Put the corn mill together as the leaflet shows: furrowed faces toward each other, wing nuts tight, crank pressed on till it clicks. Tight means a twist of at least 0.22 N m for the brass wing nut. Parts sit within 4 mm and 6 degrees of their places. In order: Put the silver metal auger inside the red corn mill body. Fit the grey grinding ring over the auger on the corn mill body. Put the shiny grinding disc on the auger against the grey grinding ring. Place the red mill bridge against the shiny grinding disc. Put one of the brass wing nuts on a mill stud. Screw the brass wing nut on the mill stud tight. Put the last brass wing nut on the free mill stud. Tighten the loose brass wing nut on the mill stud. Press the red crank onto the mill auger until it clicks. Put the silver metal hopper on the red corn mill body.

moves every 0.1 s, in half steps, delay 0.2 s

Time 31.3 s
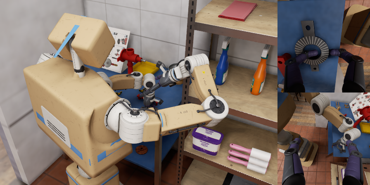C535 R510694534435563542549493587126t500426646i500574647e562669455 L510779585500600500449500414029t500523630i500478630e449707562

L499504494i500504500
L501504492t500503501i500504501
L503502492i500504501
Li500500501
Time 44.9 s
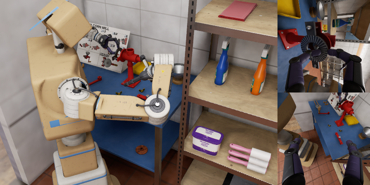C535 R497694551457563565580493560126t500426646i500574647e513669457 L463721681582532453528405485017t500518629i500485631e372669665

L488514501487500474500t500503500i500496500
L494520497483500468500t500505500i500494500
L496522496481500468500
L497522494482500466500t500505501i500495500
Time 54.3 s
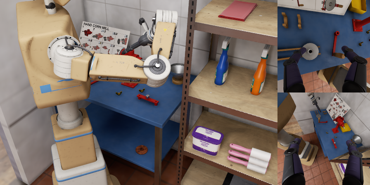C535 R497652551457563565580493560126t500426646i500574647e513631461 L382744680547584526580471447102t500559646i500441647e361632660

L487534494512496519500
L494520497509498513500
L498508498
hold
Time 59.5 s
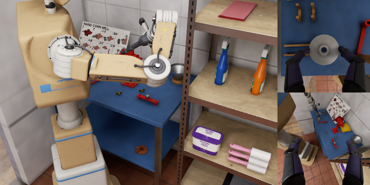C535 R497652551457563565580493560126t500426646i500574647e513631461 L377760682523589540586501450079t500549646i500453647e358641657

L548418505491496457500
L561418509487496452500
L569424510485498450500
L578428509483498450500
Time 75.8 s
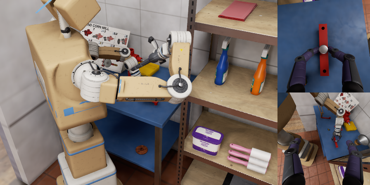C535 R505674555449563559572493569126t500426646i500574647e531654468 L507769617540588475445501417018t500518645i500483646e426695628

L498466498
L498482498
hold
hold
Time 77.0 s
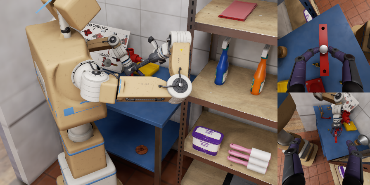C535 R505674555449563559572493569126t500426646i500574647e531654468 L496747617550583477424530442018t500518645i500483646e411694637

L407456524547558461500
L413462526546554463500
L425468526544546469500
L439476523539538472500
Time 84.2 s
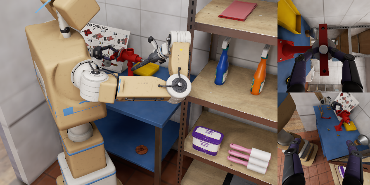C535 R505674555449563559572493569126t500426646i500574647e531654468 L458728682600502495502400499018t500517645i500483646e375686642

hold
hold
L511496489
L522496482
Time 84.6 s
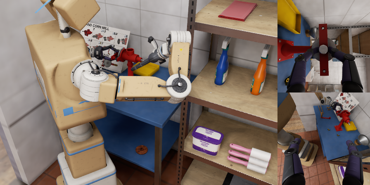C535 R505674555449563559572493569126t500426646i500574647e531654468 L459728682600503496503400499018t500517645i500483646e375685643

L518494486
hold
hold
hold
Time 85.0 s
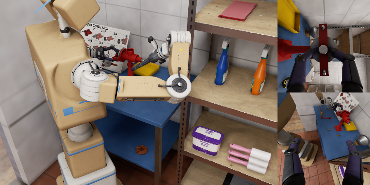C535 R505674555449563559572493569126t500426646i500574647e531654468 L462728680600503496503400499018t500517645i500483646e375684644

Lt500489496i500517493
L500496496t500496499i500506498
L498496496t500501500i500499500
Lt500503500i500497500
L494496497t500505500i500496500
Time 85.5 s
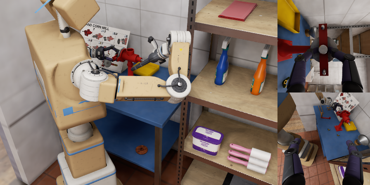C535 R505674555449563559572493569126t500426646i500574647e531654468 L462728680600503496503400499019t500518645i500482646e375684644

L484496502t500511500i500490500
L446496516t500509500
L415496525i500494500
L434496517i500498500
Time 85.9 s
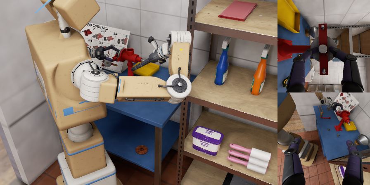C535 R505674555449563559572493569126t500426646i500574647e531654468 L461728680600503495503400499031t500524646i500477646e375685643

L469498505
hold
L500496498
hold
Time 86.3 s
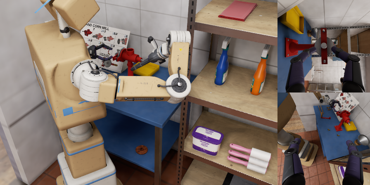C535 R504674555449563559572493569126t500426646i500574647e531654468 L448728684600503495503400499042t500530645i500471646e373688640

hold
L463484474
L429470452
L416464442
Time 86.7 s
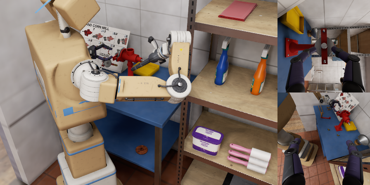C535 R505674555449563559572493569126t500426646i500574647e531654468 L448728685600503495503400499042t500530645i500471646e373688640

L418464443500502498500e435454489
L420464443e438458483
L425466447e446464480
L454476465e468480484
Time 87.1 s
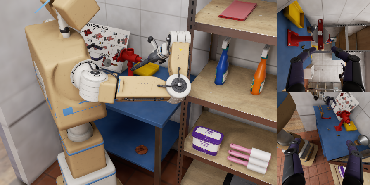C535 R504674555449563559572493569126t500426646i500574647e531654468 L432723674600504496504400500042t500530645i500471646e358677639

L483488486
L498494496
hold
L501496494498500500500t500507500i500493500
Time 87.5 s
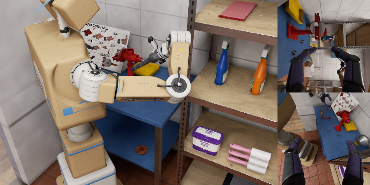C535 R505674555449563559572493569126t500426646i500574647e531654468 L421718668600504495503400499042t500530645i500471646e350671637

L504500478487498507500
L512504461474496513500
L531510441466494516500
L551514425464492518500
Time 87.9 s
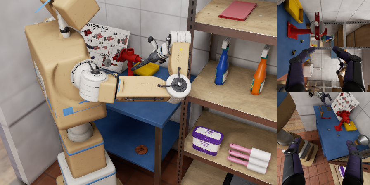C535 R505674555449563559572493569126t500426646i500574647e531654468 L422719666600505496505400504052t500535645i500466646e350669638

L566518415462490520500
L577520406457486521500
L583522403455484523500e523492515
L587522403457484523500e508518501
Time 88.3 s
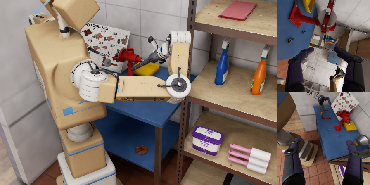C535 R505674555449563559572493569126t500426646i500574647e531654468 L432723652599517499517406531056t500537645i500464646e356656646

L591520406457484521500e490546483
L588518413458482519500e487572470
L586520419458480519500
L585518423460480520500
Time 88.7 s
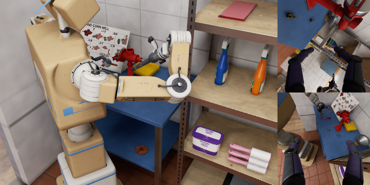C535 R505674555449563559572493569126t500426646i500574647e531654468 L451729632594533504524425562056t500537645i500464646e356661646

L587518427462476520500
L588518429460472520500
L590520432455468521500
L592522436453462523500
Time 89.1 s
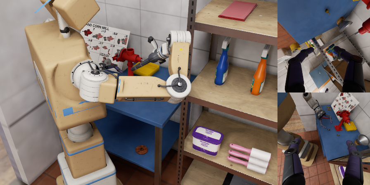C535 R505674555449563559572493569126t500426646i500574647e531654468 L469734615587548508520450584056t500537645i500464646e359685634

L599524441451452525500
L599526447449444526500
L591526462449436526500
L579524479449430526500
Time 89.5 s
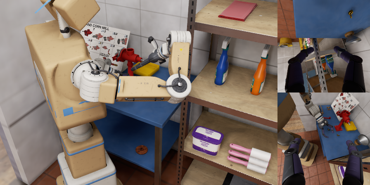C535 R505674555449563559572493569126t500426646i500574647e531654468 L490740602575565512497485599056t500537645i500464646e383709617

L562522503453426527500
L547520525459422526500
L531518550467420525500
L514516570473418523500
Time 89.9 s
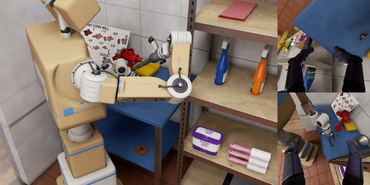C535 R505674555449563559572493569126t500426646i500574647e531654468 L507747598552584517448516584056t500537645i500464646e413714600

L498514590477416522500
L484514607484414520500
L469514617490418519500
L456514620496422520500
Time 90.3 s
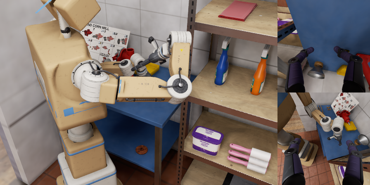C535 R505674555449563559572493569126t500426646i500574647e531654468 L511752612524595521407516533056t500537645i500464646e432706598

L457514598500438516500
L464510570503454510500
L475506544503470506500
L483504524504482504500
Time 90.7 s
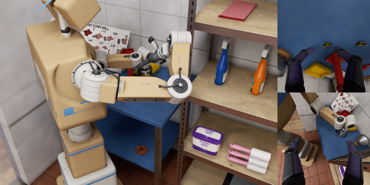C535 R505674555449563559572493569126t500426646i500574647e531654468 L503756636498598522403503477056t500537645i500464646e442697605

L491500511502492502500
L496498504502498500500
hold
hold
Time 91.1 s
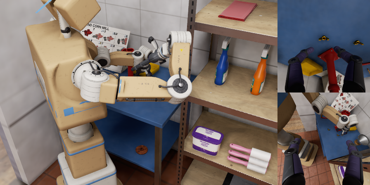C535 R505674555449563559572493569126t500426646i500574647e531654468 L500757643491597522408500462056t500537645i500464646e445694606

L496496498
hold
L494510499
L494534499500502500500
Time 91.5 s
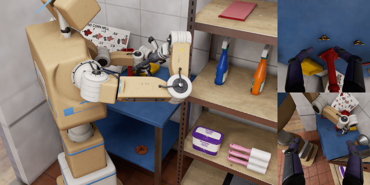C535 R505674555449563559572493569126t500426646i500574647e531654468 L500757643491597523408500462056t500537645i500464646e445694606

L494548499500504500500
L494550499502506500500
L494544499502504498500
L496532498
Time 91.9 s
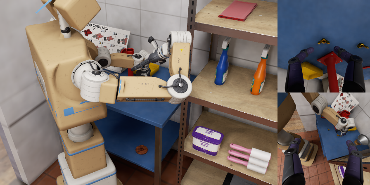C535 R505674555449563559572493569126t500426646i500574647e531654468 L499766643491597523407500463056t500537645i500464646e446694605

L496520500
hold
hold
hold
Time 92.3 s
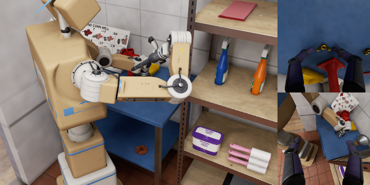C535 R505674555449563559572493569126t500426646i500574647e531654468 L499773643491597524406500465056t500537645i500464646e447692604

Lt500489500i500512500
hold
Lt500489500i500512500
Lt500499500i500502500
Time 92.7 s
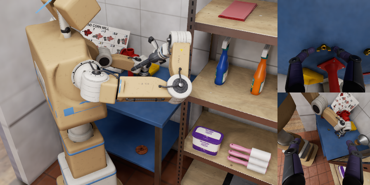C535 R505674555449563559572493569126t500426646i500574647e531654468 L499773643492597524406501465045t500531646i500470647e447692604

Lt500495499i500508498
Lt500490497i500516495
Lt500487496i500519493
L496496498t500486496i500520494
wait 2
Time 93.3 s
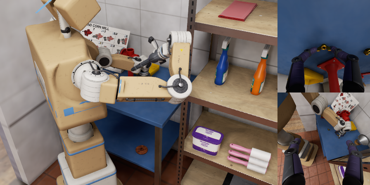C535 R505674555449563559572493569126t500426646i500574647e531654468 L499773643492597524406501465036t500527646i500474646e447693604

hold
hold
L494496499
L492496501
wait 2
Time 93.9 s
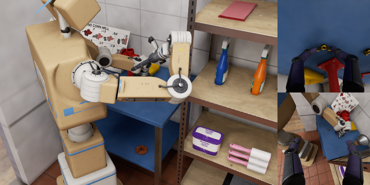C535 R505674555449563559572493569126t500426646i500574647e531654468 L499773643492597524406501465036t500526646i500474646e447692604

hold
L496468500
L496442500
L494442499
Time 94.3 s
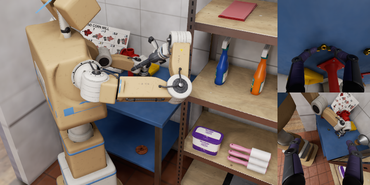C535 R505674555449563559572493569126t500426646i500574647e531654468 L499772643491597524406500465036t500526646i500474646e447693604

L494454497
L496472500
L498486500
hold
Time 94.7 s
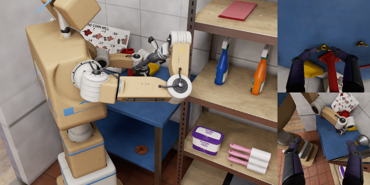C535 R505674555449563559572493569126t500426646i500574647e531654468 L499762643492597524406501465036t500526646i500474646e443696605

hold
hold
L512480467499496490500
L530464433500490478500
L539462404501486470500
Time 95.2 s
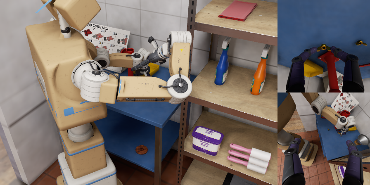C535 R505674555449563559572493569126t500426646i500574647e531654468 L499761643492597524406501465036t500526646i500474646e444695606

L543466386502482464500
L534472379499478458500
L520474377495476451500
L492476409494476449500
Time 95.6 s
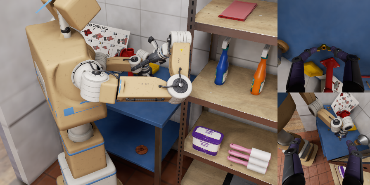C535 R505674555449563559572493569126t500426646i500574647e531654468 L508754625510596525413520456036t500526646i500474646e440700599

L468478440490478449500e413552482
L451480472489482454500e394554480
L440482497488484460500e382546459
L442482514489488469500
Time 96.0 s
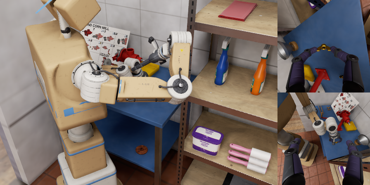C535 R505674555449563559572493569126t500426646i500574647e531654468 L508749604541588524435547440036t500526646i500474646e427710593

L447484520493490475500
L457488523496492481500
L463490524498494484500
L465492522498496486500
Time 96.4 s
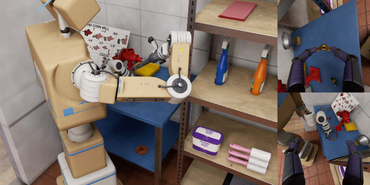C535 R505674555449563559572493569126t500426646i500574647e531654468 L498745605559578521453554430035t500526646i500474646e404717584

L466490520498496486500
L467490523495496487500
L465492524495498487500
L465492522497498490500
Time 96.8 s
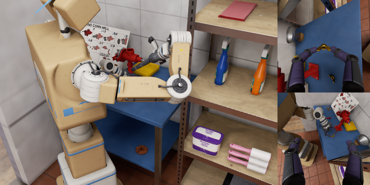C535 R505674555449563559572493569126t500426646i500574647e531654468 L491744610566572521462557427035t500526646i500474646e391716572

L468492521495498489500
L469492523495498489500
L465492524495498489500
L456490535494498485500
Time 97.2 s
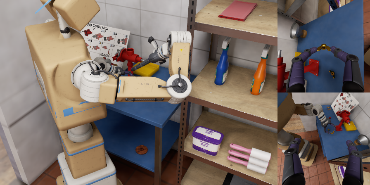C535 R505674555449563559572493569126t500426646i500574647e531654468 L484742615571567521468557424035t500526646i500474646e385715568

L442488550492498483500
L424484568490498479500
L413480581487498476500
L403478592485498474500
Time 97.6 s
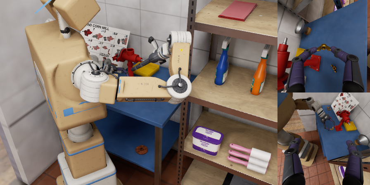C535 R505674555449563559572493569126t500426646i500574647e531654468 L474740623577561520476556421035t500526646i500474646e374714579

L407480596487496476500
L411478599489496477500
L410476601489498477500
L414478599488498479500
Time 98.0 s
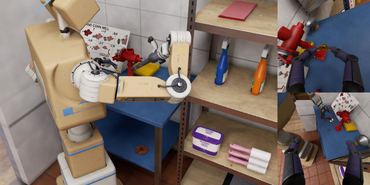C535 R505674555449563559572493569126t500426646i500574647e531654468 L455736643586549516487551415035t500526646i500474646e356706593

L418480602488498479500
L427480595488498481500
L438482586490498483500
L451484575490500485500
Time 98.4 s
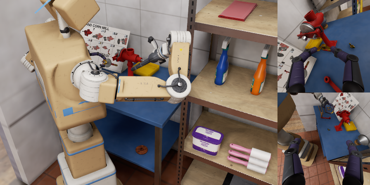C535 R505674555449563559572493569126t500426646i500574647e531654468 L437732665592536513496544410035t500526646i500474646e349697607

L465486564490500485500
L476488554491500487500
L485490541495498489500
L494492521
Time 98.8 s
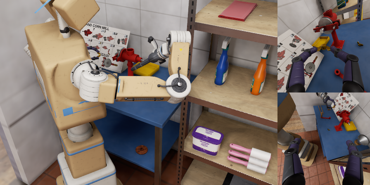C535 R505674555449563559572493569126t500426646i500574647e531654468 L426729682596525510501536407035t500526646i500474646e351689624

hold
hold
hold
hold
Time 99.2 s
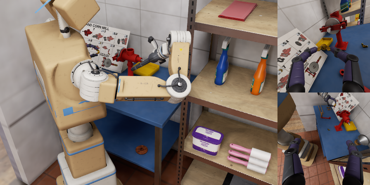C535 R505674555449563559572493569126t500426646i500574647e531654468 L424727688597520510503534406035t500526646i500474646e354685631

hold
L500498496
L503498494
hold
hold
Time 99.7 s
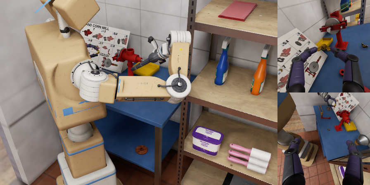C535 R505674555449563559572493569126t500426646i500574647e531654468 L424728688597521511503534406035t500526646i500474646e354685630

hold
B499501498
B495505491
B489512481
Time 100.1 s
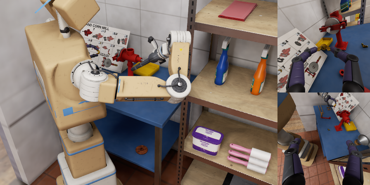C535 R505674555449563559572493569126t500426646i500574647e531654468 L425728688597521511503534406035t500526646i500474646e354685630

B483519470
B477526459
B473530452
B470535444
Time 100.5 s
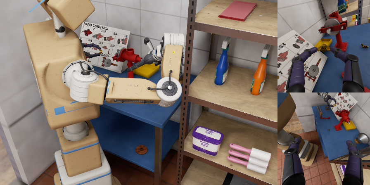C535 R499674552454563562577493564126t500426646i500574647e522654464 L429728690598521504496534406035t500526646i500474646e354685636

B468538440
B465541437
B465541437
B466541437
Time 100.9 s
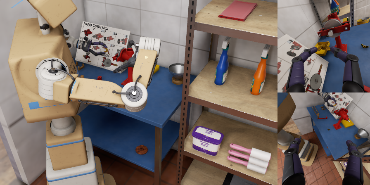C535 R485674547465563569586493550126t500426646i500574647e494654457 L439728695597521487480534408035t500526646i500474646e356685654

B469536442
B470534446
B474530453
B480523463
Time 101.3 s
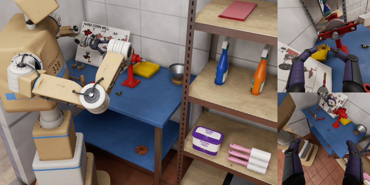C535 R468674545478563575594493533126t500426646i500574647e460654454 L450728699593521469464534413035t500526646i500474646e361685673

B485517473
B490511484
hold
hold
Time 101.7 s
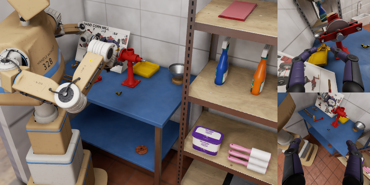C535 R459674545486563576597493523126t500426646i500574647e439654455 L457728700589521460455534417035t500526646i500474646e366686684

hold
hold
hold
L506496499500502500500
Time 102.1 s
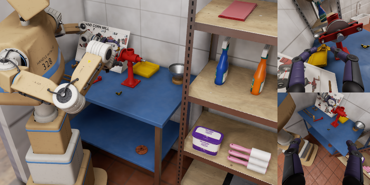C535 R459675544486563577597494523126t500426646i500574647e437654456 L457728700589521460455534417035t500526646i500474646e366686686

L515494496
L515494494500502500500
L509496493
hold
